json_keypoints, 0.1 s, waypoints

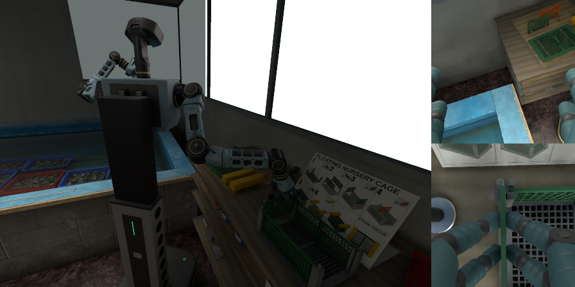R -27 -692 135, 26 -33 -91, -82 -58 -3, 0, tips 18 -7 131, 19 8 131, -19 8 131, -19 -7 131. L 492 275 589, 37 -71 -60, -93 -33 -17, 112, tips 19 66 131, 19 -66 131, -19 -66 131, -19 66 131. Base. Camera -798 -545 641, 92 21 -34, 23 -97 2
{"right": {"points": [-58.1, -652.6, 243.8, -18.5, -686.4, 135.2, -34.8, -698.0, 134.7], "thumb": [18.4, -7.0, 130.6], "index": [18.6, 7.7, 130.8], "middle": [-18.6, 8.4, 130.9], "ring": [-18.6, -6.6, 130.5]}, "left": {"points": [448.1, 360.1, 660.9, 431.1, 253.0, 577.3, 553.1, 297.0, 599.9], "thumb": [18.6, 66.1, 131.0], "index": [18.6, -66.2, 131.0], "middle": [-18.6, -66.2, 131.0], "ring": [-18.6, 66.1, 131.0]}, "base": [0.0, 0.0, 0.000]}

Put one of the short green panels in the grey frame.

{"right": {"points": [-58.7, -654.4, 205.2, -18.6, -686.8, 96.4, -34.8, -698.5, 95.8], "thumb": [18.6, 2.9, 126.4], "index": [18.6, -7.5, 123.0], "middle": [-18.6, -7.4, 123.3], "ring": [-18.6, 6.3, 124.3]}, "left": {"points": [447.6, 360.0, 661.1, 430.6, 252.9, 577.5, 552.7, 296.9, 600.2]}, "base": [0.0, -0.2, 0.000]}
